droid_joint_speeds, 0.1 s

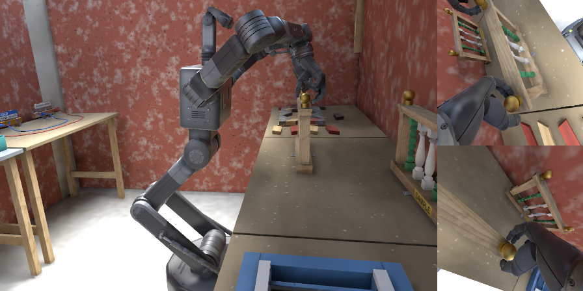R joints 135 31 -109 105 105 -94 62, 414 -149 1088, -38 -28 -88, 92 -7 -38, 46, tips 15 17 124, 24 77 125, 6 78 126, -10 40 66, -21 39 60. L joints 138 57 -109 116 107 -79 -21, 410 246 1086, 15 45 -88, -34 86 38, 46, tips 15 -16 125, 23 -77 126, 6 -77 125, -10 -40 66, -21 -39 59. Torso joints 252. Base. Camera 368 -1399 1267, -22 94 -27, 98 21 -6

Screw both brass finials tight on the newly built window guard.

[-0.19, 0.38, 0.37, 0.38, -0.19, 0.48, -1.87, 0.52, 0.000, 0.000, 0.000, 0.000, 0.000, 0.000, 0.000, 0.000, 0.000, 0.000, 0.000, 0.000, 0.000, 0.000, 0.000, 0.19, -0.46, -0.30, -0.11, -0.33, -0.34, 2.06, 0.52, 0.000, 0.000, 0.000, 0.000, 0.000, 0.000, 0.000, 0.000, 0.000, 0.000, 0.000, 0.000, 0.000, 0.000, 0.000, 0.003, 0.000, 0.000, 0.00]
